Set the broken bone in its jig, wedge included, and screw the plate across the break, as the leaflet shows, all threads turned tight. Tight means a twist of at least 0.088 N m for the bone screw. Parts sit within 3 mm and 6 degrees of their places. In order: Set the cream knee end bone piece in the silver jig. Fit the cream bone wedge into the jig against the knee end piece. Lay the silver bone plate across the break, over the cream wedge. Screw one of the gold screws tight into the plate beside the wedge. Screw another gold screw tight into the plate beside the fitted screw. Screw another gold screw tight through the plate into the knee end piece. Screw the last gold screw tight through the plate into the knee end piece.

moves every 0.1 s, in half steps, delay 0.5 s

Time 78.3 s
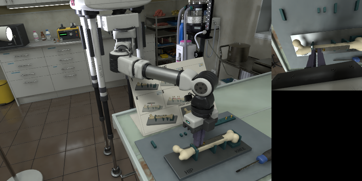C526 R545621371500600500589500547007e479558432

R500500500498614500500
R500500500500612500500
R500500500500612498500
R500500500498614500500
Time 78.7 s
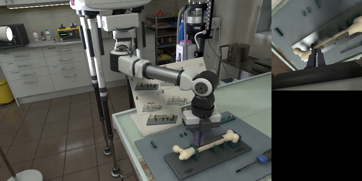C526 R545621371500600501599500485007e480557432

R500500500498614500500
R500500500500612500500
R500500500500612498500
R500500500498612500500
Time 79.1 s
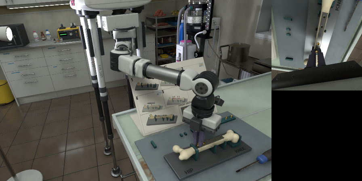C526 R546621371499600501563501422007e480557432

R500500500498614500500
R500500500500614500500
R500500500500612500500
R500500500498612500500
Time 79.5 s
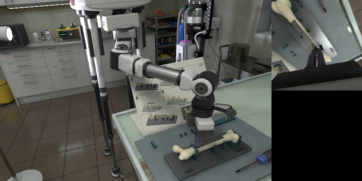C526 R546621371500600501484501401007e480556432

R500500500498614500500
R500500500500614500500
R500500500500612500500
R500500500498612500500
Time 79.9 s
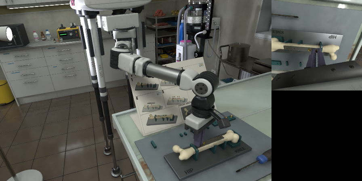C526 R546621371500600501416500446007e480555432

R500500500498614500500
R500500500500614500500
R500500500500612500500
R500500500498612500500
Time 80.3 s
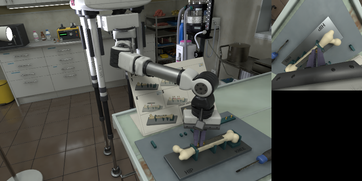C526 R545621371500600501403500526007e480554432

R500500500498606500510
R500500500500568500505
hold
R500500500500504500500
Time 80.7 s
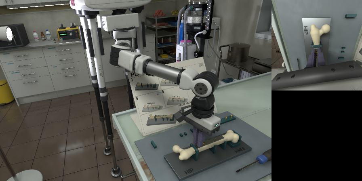C526 R545621371500600501455499589007e481552432

hold
hold
R500500500500492500500
R500500500500454500500
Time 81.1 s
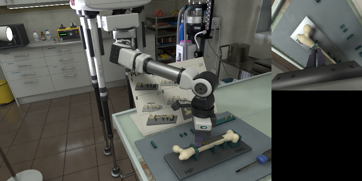C526 R545621371500600500523500597007e481551432

R500500500500412500500
R500500500502390500500
R500500500502386500500
R500500500500388500500
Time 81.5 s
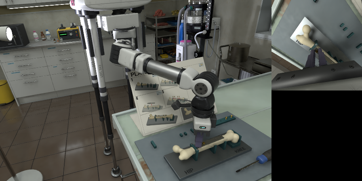C526 R545621371500600500524500597012e481551432

R500500500500388500500
R502500500500386500500
R502500500500386500500
R500500500500388500500
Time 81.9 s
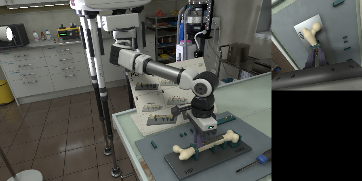C526 R545621371500600501471499596012e481552432

R498500500500388500500
R500500500500386500500
R500500500500386500500
R500500500500388500500
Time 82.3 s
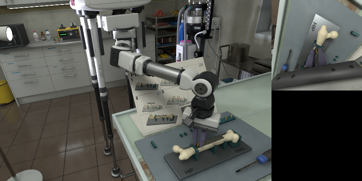C526 R546621371500600501409499542012e481553432

R500500500502388500500
R500500500502386502500
R502500500500386500500
R500500500500388500500
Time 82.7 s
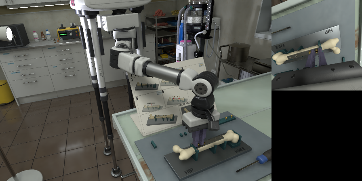C526 R545621371500600500408500461012e480554432

R500500500500388500500
R500500500500386500500
R500500500500386500500
R500500500502388500500
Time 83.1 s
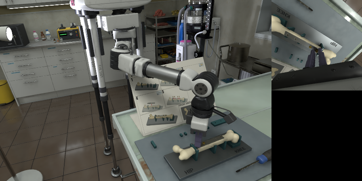C526 R545621371500600501467501406012e480556432

R500500500502388502500
R500500500500386500500
R500500500500386500500
R500500500500388500500
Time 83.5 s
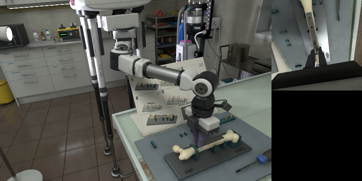C526 R546621371500600500557500418012e480557432

R500500500500396500500
R500502500500434500500
R500500500500474500500
hold
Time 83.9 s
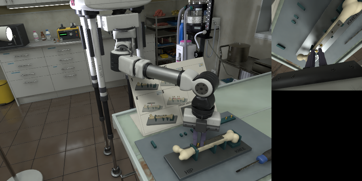C526 R546621371500600501597500477012e480557432

hold
hold
R500500500500502500488
hold
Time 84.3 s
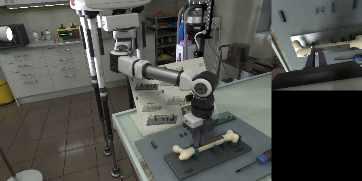C526 R545621371500600500589500545012e479558432

hold
hold
R500500500500506500500
R500500500500546500500
R500500500500588500500
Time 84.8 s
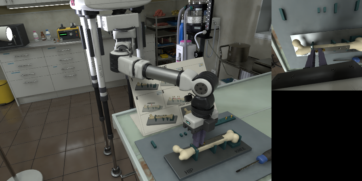C526 R546621371500600500588500547012e479558432

R500500500500608500500
R500500500500612500500
R500500500500614500500
R500500500500614500500
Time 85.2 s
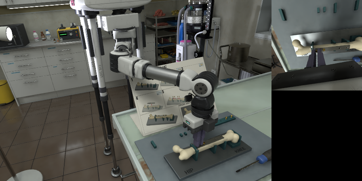C526 R545621371500600500589500545007e479558432

R500500500500612500500
R500500500498612500500
R500500500498614500500
R500500500500614500500
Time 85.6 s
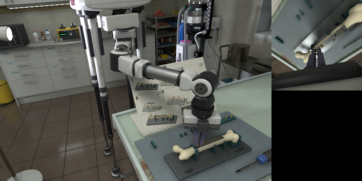C526 R545621371500600501593501464007e480557432

R500500500500612500500
R500500500498612500500
R500500500498614500500
R500500500500614500500
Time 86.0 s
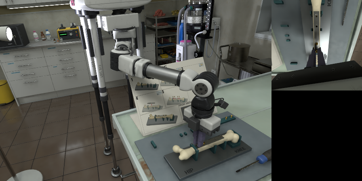C526 R545621371499600501546501411007e480556432

R500500500500612500500
R500500500498612500500
R500500500498614500500
R500500500498614500500
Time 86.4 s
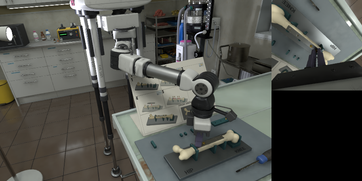C526 R545621371499600501464500407007e480555432

R500500500500614500500
R500500500500612500500e500502500
R500500500500612500500
R500500500498614500500
